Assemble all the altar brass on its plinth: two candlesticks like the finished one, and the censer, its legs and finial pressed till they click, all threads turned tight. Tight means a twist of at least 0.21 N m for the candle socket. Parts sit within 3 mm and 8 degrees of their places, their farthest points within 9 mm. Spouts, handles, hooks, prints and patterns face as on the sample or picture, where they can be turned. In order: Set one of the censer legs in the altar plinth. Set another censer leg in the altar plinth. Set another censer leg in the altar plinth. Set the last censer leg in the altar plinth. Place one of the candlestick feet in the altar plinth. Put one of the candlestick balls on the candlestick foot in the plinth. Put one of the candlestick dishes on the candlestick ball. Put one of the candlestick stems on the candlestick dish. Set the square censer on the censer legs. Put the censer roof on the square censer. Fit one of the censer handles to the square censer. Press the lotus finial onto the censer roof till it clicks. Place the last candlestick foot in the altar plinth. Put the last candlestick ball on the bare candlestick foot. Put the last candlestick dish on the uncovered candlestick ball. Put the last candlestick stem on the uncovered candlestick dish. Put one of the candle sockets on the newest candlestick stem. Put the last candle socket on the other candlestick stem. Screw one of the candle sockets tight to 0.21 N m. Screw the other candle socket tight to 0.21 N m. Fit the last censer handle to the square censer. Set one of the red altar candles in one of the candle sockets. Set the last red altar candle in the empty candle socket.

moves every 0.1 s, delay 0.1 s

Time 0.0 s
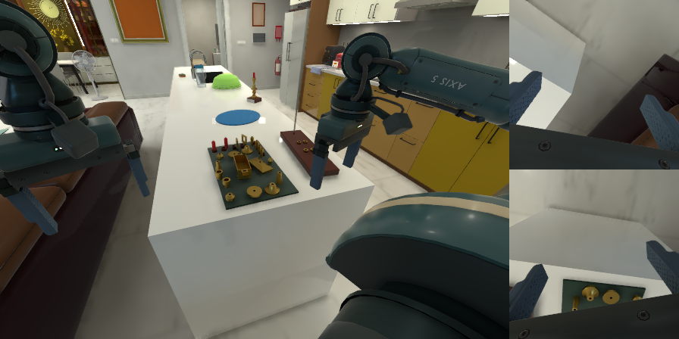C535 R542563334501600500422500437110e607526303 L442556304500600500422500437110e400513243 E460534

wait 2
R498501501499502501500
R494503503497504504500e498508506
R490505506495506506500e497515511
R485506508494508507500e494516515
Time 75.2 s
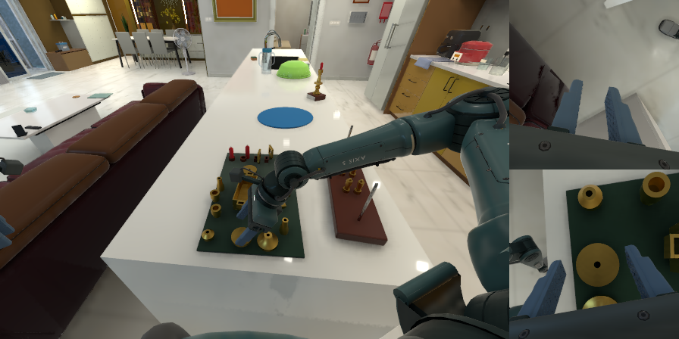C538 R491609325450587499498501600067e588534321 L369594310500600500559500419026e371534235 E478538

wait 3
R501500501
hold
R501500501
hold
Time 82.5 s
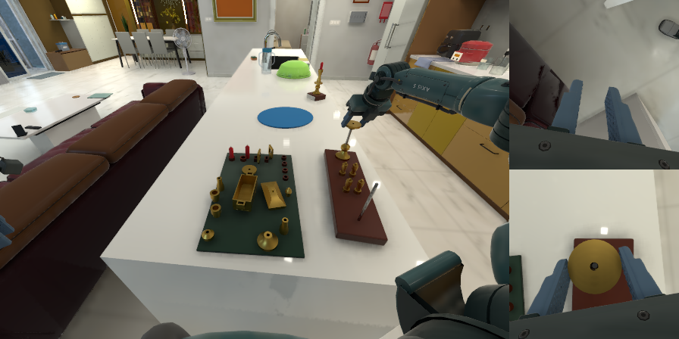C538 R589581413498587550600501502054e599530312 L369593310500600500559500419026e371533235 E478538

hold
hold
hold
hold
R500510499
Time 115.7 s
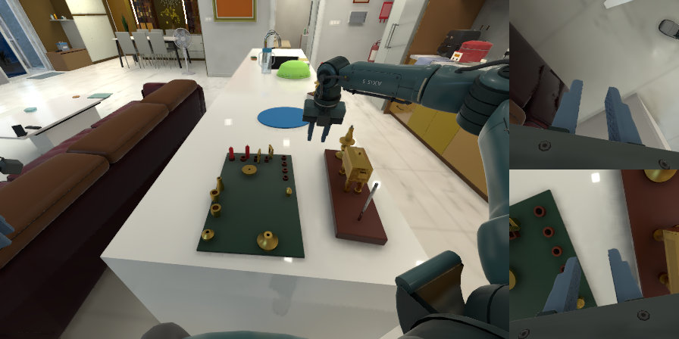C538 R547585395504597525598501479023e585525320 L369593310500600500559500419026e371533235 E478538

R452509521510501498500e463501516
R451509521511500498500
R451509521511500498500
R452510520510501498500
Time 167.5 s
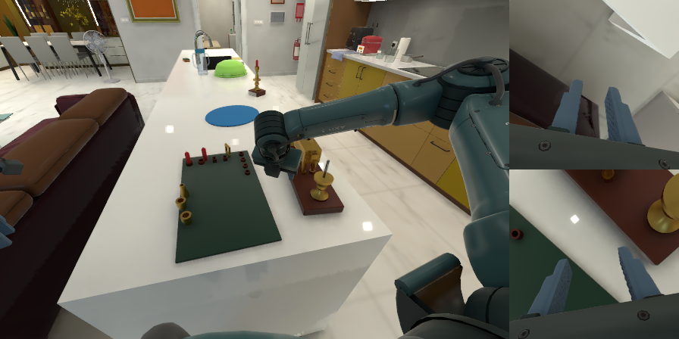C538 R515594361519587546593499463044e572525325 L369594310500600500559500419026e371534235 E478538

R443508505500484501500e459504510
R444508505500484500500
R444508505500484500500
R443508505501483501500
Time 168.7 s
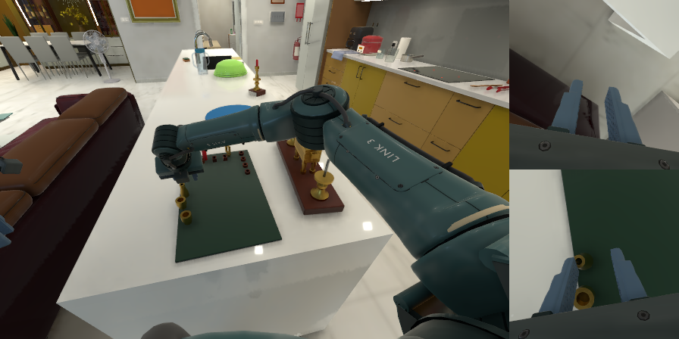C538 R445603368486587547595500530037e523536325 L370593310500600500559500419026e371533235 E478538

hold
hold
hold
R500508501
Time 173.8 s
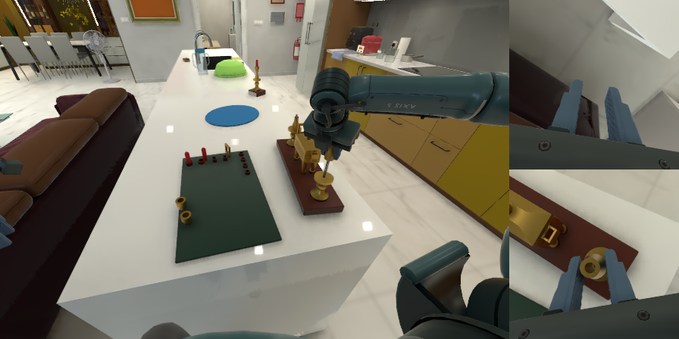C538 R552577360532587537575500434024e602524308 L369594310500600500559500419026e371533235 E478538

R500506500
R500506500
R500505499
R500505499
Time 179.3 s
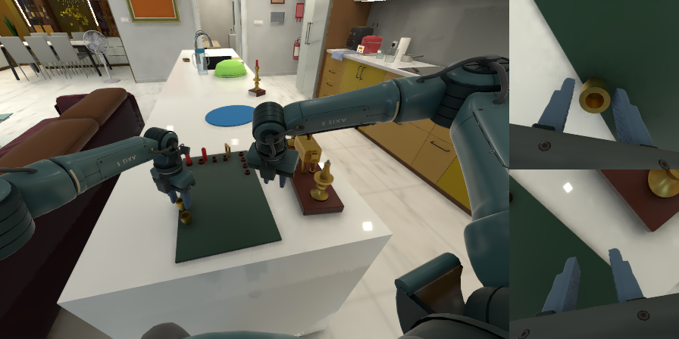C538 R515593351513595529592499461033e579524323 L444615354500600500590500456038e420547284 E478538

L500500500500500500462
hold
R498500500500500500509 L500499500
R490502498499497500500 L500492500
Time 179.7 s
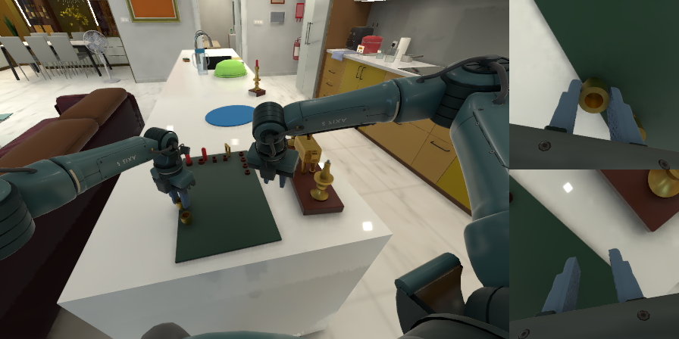C538 R515593351513595529592499461034e579524323 L444615354500600500590500456029e420547284 E478538

R479506496497493501500 L499485500
R466509494495489502500 L495481498500497500500
R456511492493486502500 L488480494500494500500
R450513491492484502500 L479479490500489500500e477482490
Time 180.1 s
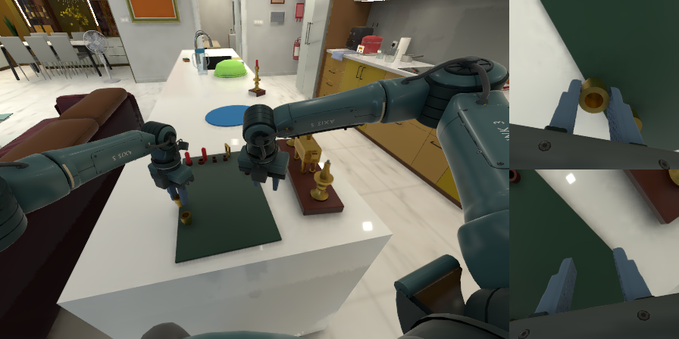C538 R504596349508596526596499472042e569526326 L443609353500600500591500459029e416543283 E478538

R449513490492483502500 L471477486500484500500
R450513490493483501500 L467477484500482500500
R450513490493483501500 L466476483499482499500
R451513490493484500500 L467476484499482499500
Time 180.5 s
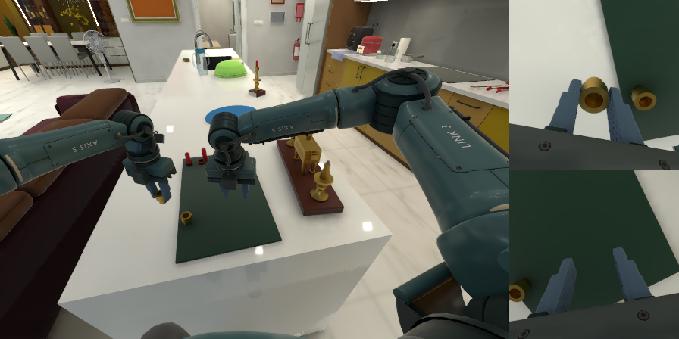C538 R483602346502599516600499496042e552531329 L431600347500600501598500480029e404536276 E478538

R452512490492484500500 L467476484500482500500
R452513490492483500500 L467477484500483501500
R453512491493484500500 L466477484500483500500
R462510492495487499500 L467477484500482500500
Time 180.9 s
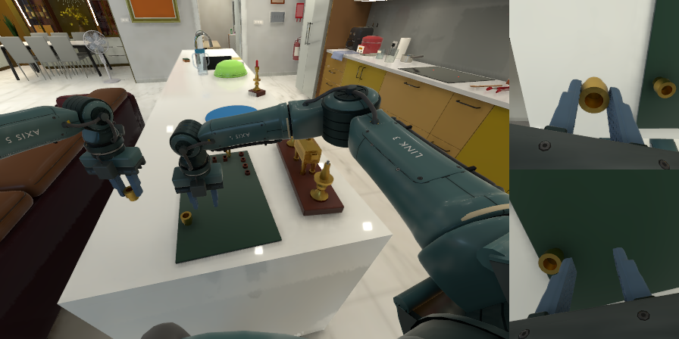C538 R463607342499600504598500521042e532538328 L417590341500600501600500506029e393530267 E478538

R474506494496491499500 L469478485499483500500
R487503497 L475481488499486500500
L483487492500490500500
L491493496
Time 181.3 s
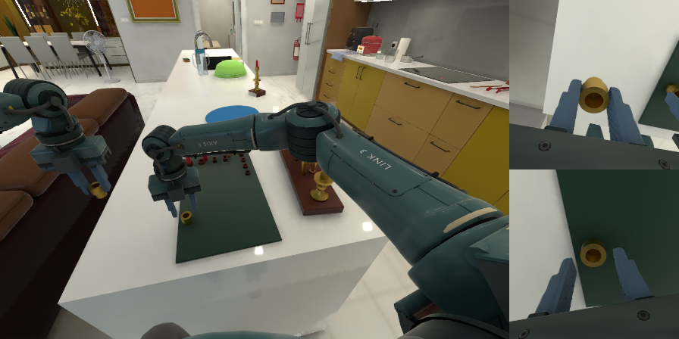C538 R453610340500600499595500531042e524541325 L404582335501600501596499530029e388527261 E478538

R500500500 L497498498
hold
hold
R500508500500499500500
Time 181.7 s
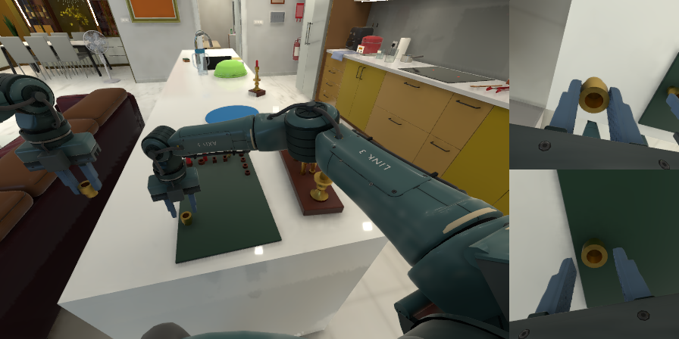C538 R453610340500600499595500531042e524541325 L404581334501600501595499530029e387527260 E478538

R500517500
R501519500
R500514500
R500507500
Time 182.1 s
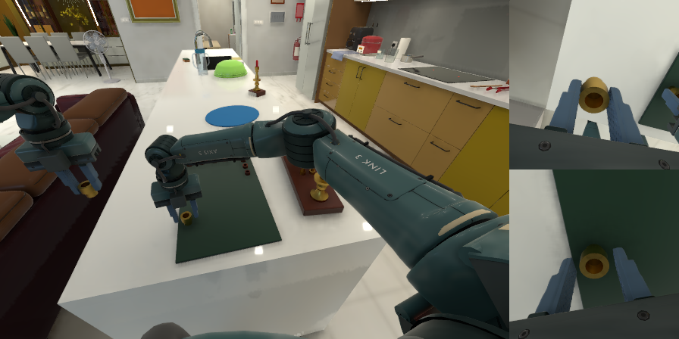C538 R453616340500600499595500532042e524544325 L404581334501600501595499530029e387527260 E478538

hold
hold
R500500500500500500460
R500500500500500500460
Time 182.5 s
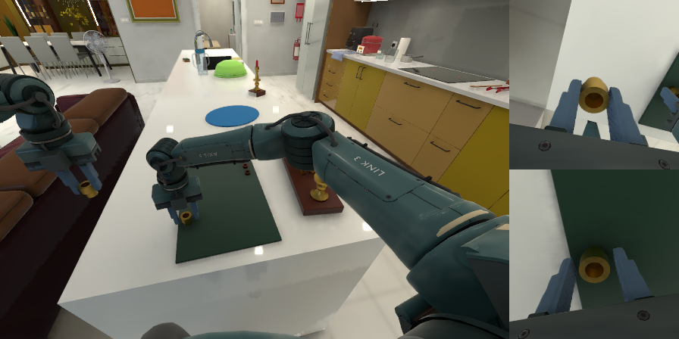C538 R453617340500600499595500532036e524545325 L404581334501600501595499530029e387527260 E478538

R500500500500500500464
hold
R500498500 L500499500500499500500
R500491500 L501498500500496500500
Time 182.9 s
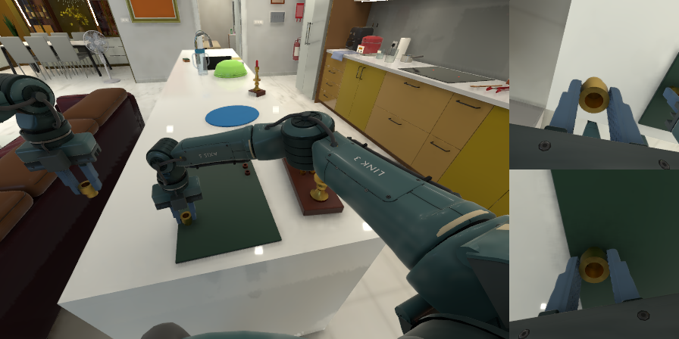C538 R453617340500600499595500532029e524545325 L404581334501600501595499531029e387527260 E478538

R500483500500499500500 L503495500500493500500
R502478500500496500500 L505492500500489500500
R505478500500491500500 L507490500500485500500
R507477500500486500500 L507490500500483500500
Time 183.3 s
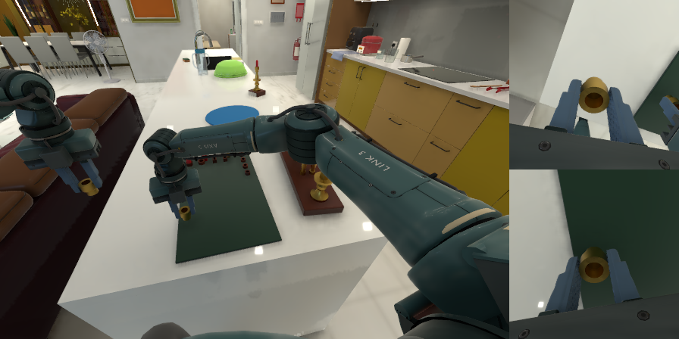C538 R454609340500600499593500538029e525540326 L405578334501600500589499545029e388525261 E478538

R509475500500483500500 L507490501500482500500e505491502
R509474500500481500500e512483502 L507490501500483500500
R510474500500481500500 L508489500500484500500
R510474501500481500500 L506492499500487500500
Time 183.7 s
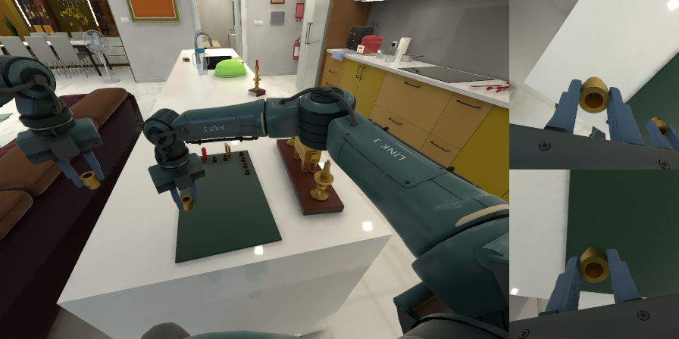C538 R458598340500600499579500561029e530533327 L408574334500600501575499566029e390521261 E478538

R509475500500481500500 L504494500500490500500
R509475500500481500500
R509475500500481500500
R510474500500480500500
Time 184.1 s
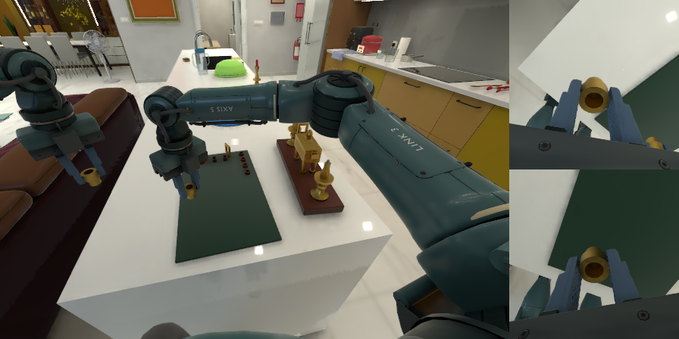C538 R462587340500600500559501581029e535529327 L410572334500600500569499572029e390520261 E478538

R510474500500481500500
R510475500500481500500
R509475500500481500500
R509475500500481500500
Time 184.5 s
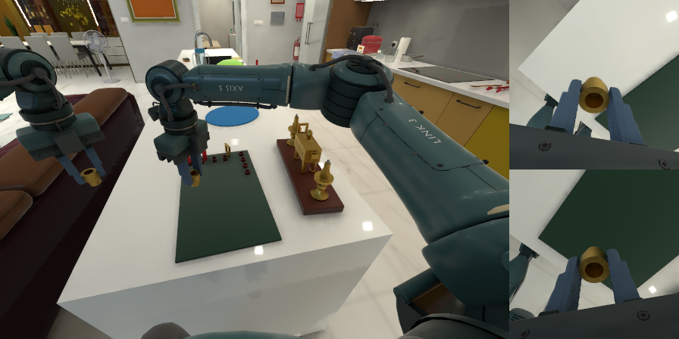C538 R466575340499600500531501595029e539524327 L410572334500600500569499572029e390520261 E478538

R509476500500482500500
R508480500500485500500
R506486500500489499500
R502492500
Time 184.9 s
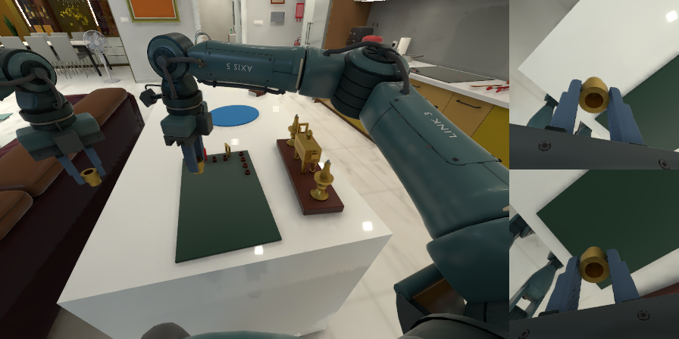C538 R469568340499600500512501599029e542521327 L409572334500600500569499572029e390520261 E478538

hold
R500500500499500500500
L500499500
hold
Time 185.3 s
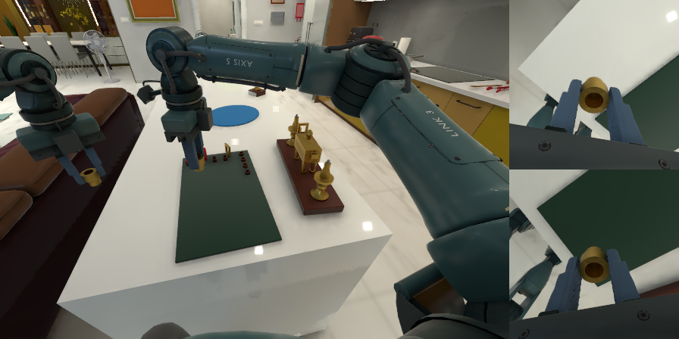C538 R469567340500600499511501599029e542521327 L409572334500600500569499572029e390520261 E478538

hold
B499498500
B498495500
B497492501
B496490501
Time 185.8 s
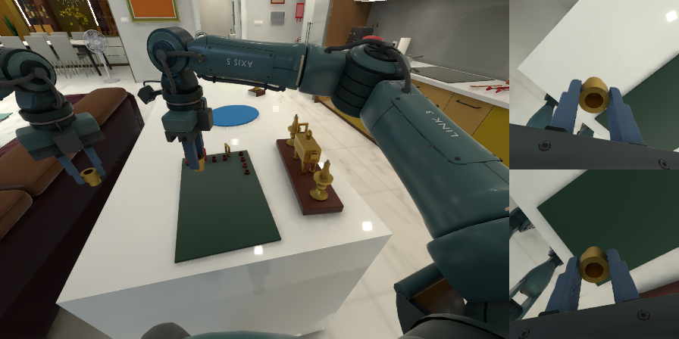C538 R469568340500600499511501599029e542521327 L409572334500600500569499572029e390520261 E478538

B495486501
B494483500
B493480501
B492478501
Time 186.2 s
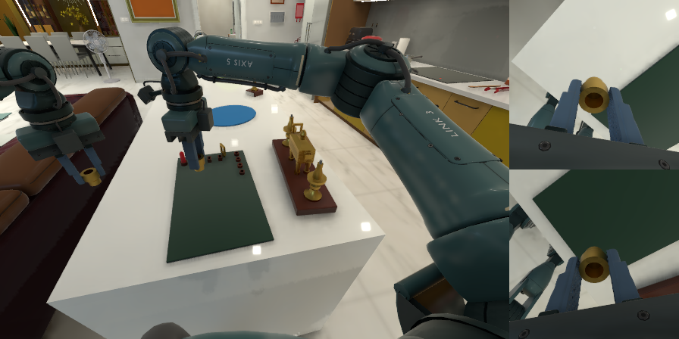C538 R469568340500600499511501599029e543521327 L409572334500600500569499572029e391520261 E478538

B491475501
B490473501
B489470501
B488468502
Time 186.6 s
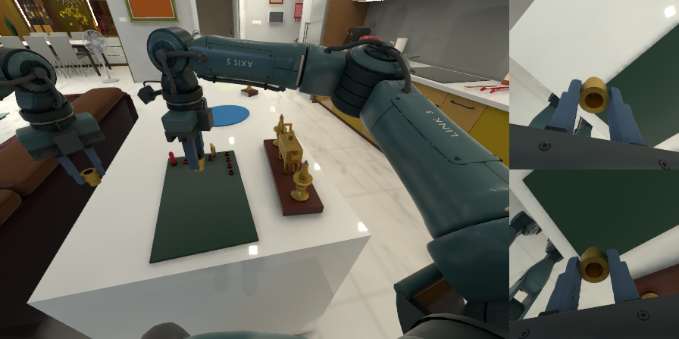C538 R469568340500600499511501599029e542521327 L409572334500600500569499572029e390520261 E478538

B487466502
B487465502
B487463501
B486462501
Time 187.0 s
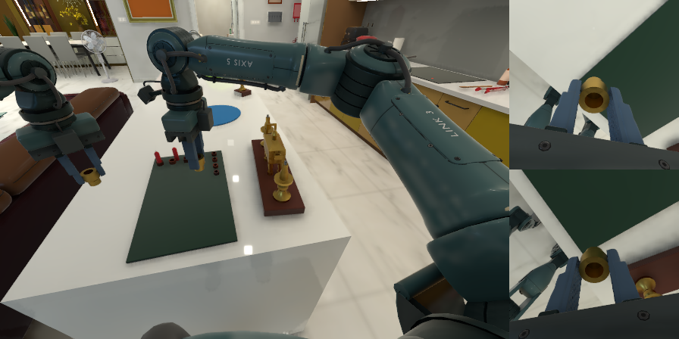C538 R469568340500600499511501599029e544521327 L409572334500600501569499572029e392520262 E478538

B485461502
B485460502
B485460502
B485459502
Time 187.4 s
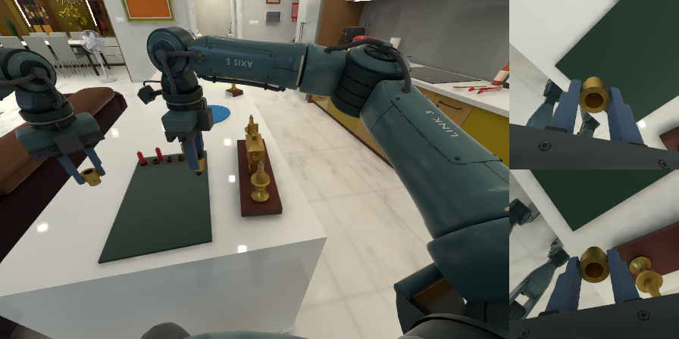C538 R469567340500600499511501599029e544521327 L409572335500600501569499572029e393520262 E478538

B485460502
B486460502
B486460502
B486460502
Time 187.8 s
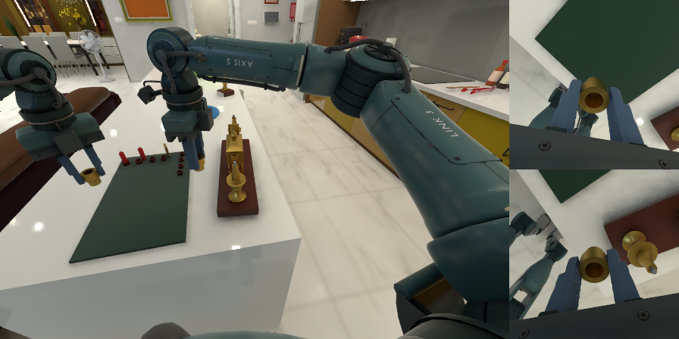C538 R469567340500600499511501599029e544521327 L409572334500600501569499572029e392520262 E478538

B485462501
B486463501
B487465502
B488467502
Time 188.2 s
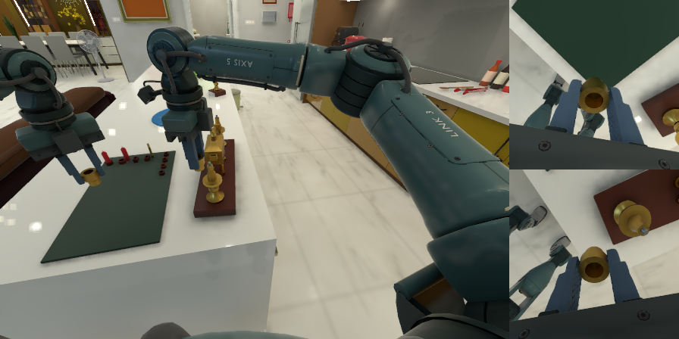C538 R469567340500600499511501599029e542521327 L409572334500600501569499572029e390520262 E478538

B488468502
B489470501
B490473501
B491475501
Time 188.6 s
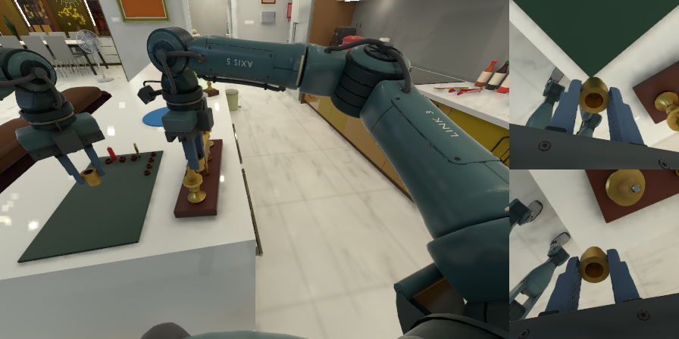C538 R469567340500600499511501599029e543521327 L409572334500600501569499572029e391520261 E478538

B492478501
B493480501
B494483501
B495486501
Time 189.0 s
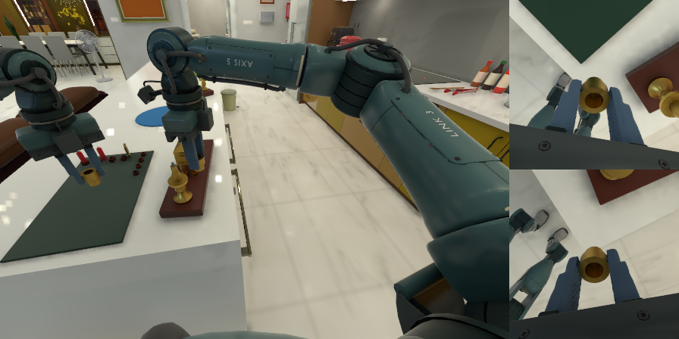C538 R469568340500600499511501599029e542521327 L409572334500600500569499572029e391520261 E478538

B496490500
B497493500
B498496500
hold
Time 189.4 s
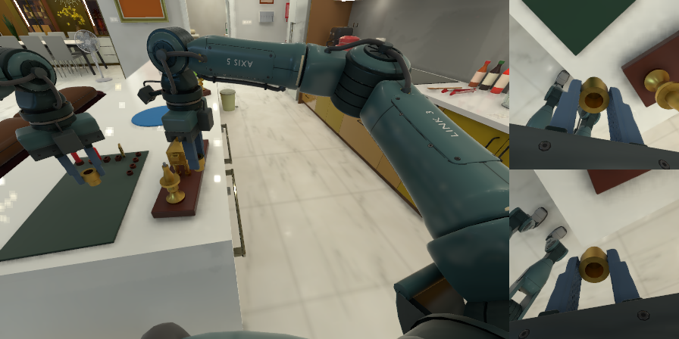C538 R469568340500600499511501599029e542521327 L409572334500600500569499572029e390520261 E478538

B500499501
B501498503
B501496504
B501494505
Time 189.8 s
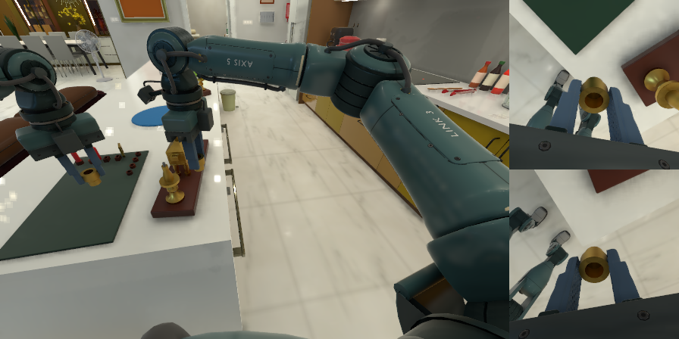C538 R469568340500600499511501599029e542521327 L409572334500600501569499572029e390520261 E478538

B501492506
B502491508
B502489509
B502488511
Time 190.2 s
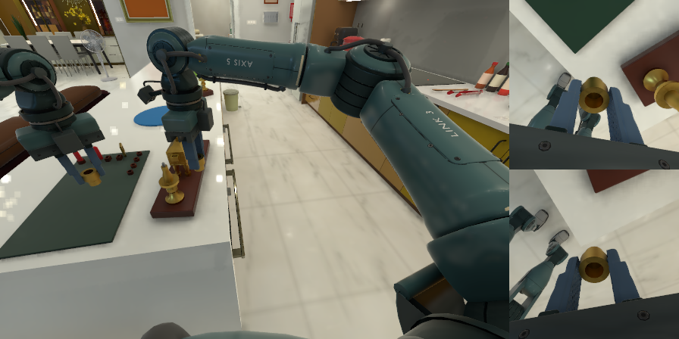C538 R469568340500600499511501599029e542521327 L409572334500600501569499572029e391520261 E478538

B502487512
B503485514
B503484515
B504483516
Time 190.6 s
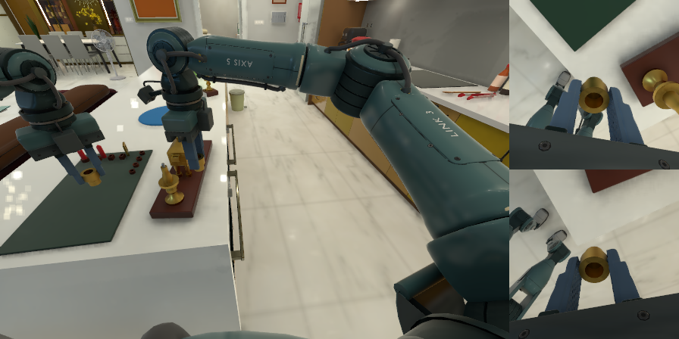C538 R469567340500600499511501599029e542521328 L409572335500600501569499572029e391520261 E478538

B504481517
B504479518
B504478520
B504477521
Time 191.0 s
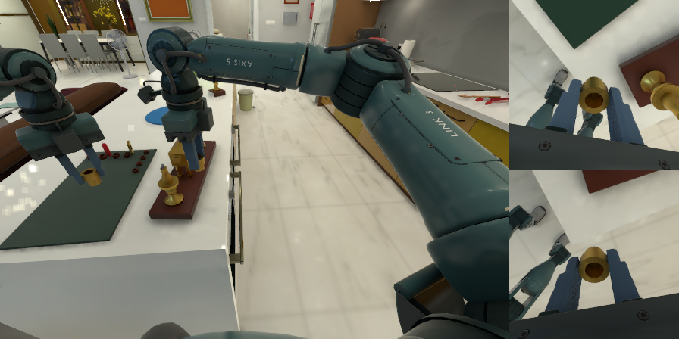C538 R469568340500600499511501599029e542521328 L409572334500600501569499572029e391520261 E478538

B505476522
B505475523
B506473524
B506472526
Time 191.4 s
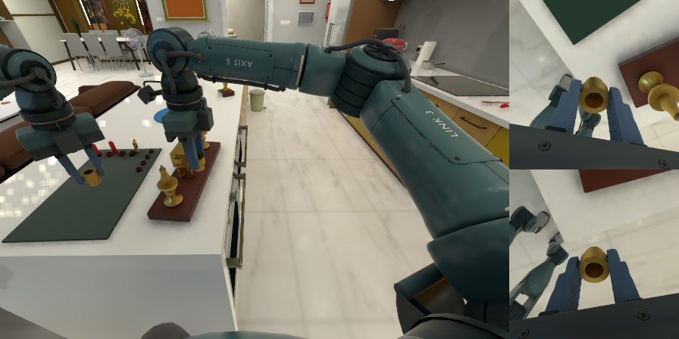C538 R469568340500600499511501599029e542521328 L409572334500600501569499572029e391520261 E478538

B506471527
B506470527
B506469528
B507468529
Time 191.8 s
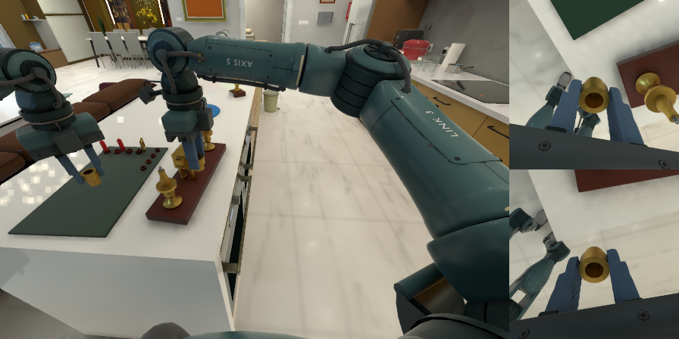C538 R469568340500600499511501599029e542521327 L409572334500600501569499572029e390520261 E478538

B507467531
B507466531
B507465532
B508464533
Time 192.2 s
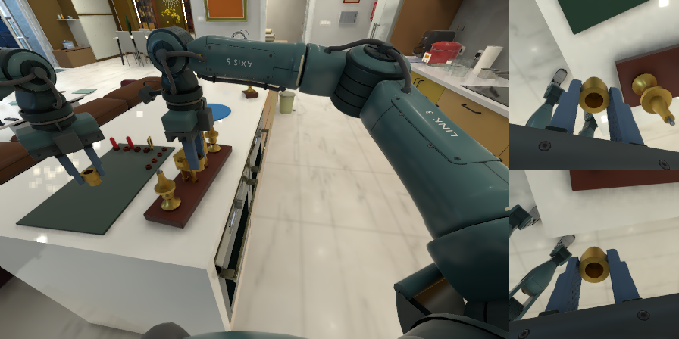C538 R469568340500600499511501599029e542521328 L409572334500600501569499572029e391520261 E478538

B508463534
B508462534
B508462535
B508461535
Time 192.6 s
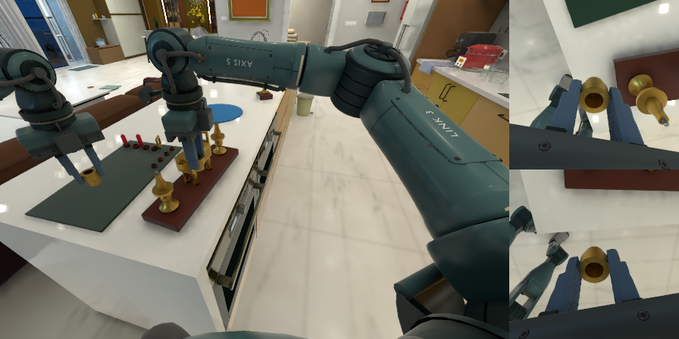C538 R469568340500600499511501599029e542521328 L409572334500600501569499572029e391520261 E478538

B508461536
B509460537
B509460537
B509459537
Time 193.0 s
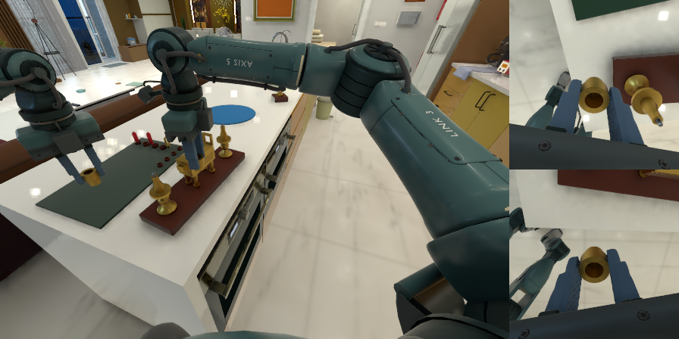C538 R469567340500600499511501599029e542521329 L409572334500600501569499572029e391520261 E478538

B509459537
B509458538
B509459538
B509458539
